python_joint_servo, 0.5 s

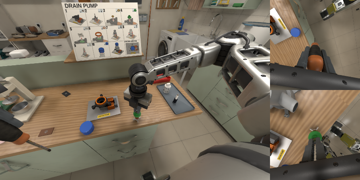R joints 96 40 -107 122 87 -76 130, 350 -125 93, 0 0 -100, -75 -66 0, 7. L joints 112 60 -79 132 -60 104 125, 280 200 287, -2 -1 -100, -74 67 1, 29. Torso joints 457. Base. Head -20 44. Camera 117 -28 474, 68 -25 -69, -34 -94 0
right.servo_j([1.676, 0.700, -1.866, 2.128, 1.520, -1.332, 2.277])
right.gripper.move(0.007)
left.servo_j([1.950, 1.039, -1.377, 2.297, -1.041, 1.808, 2.183])
left.gripper.move(0.029)
torso.move(0.457)
base.move(0.000, 0.000, 0.000)
head.move(-0.350, 0.767)

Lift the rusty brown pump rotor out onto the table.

right.gripper.move(0.032)
left.gripper.move(0.000)
head.move(-0.348, 0.766)
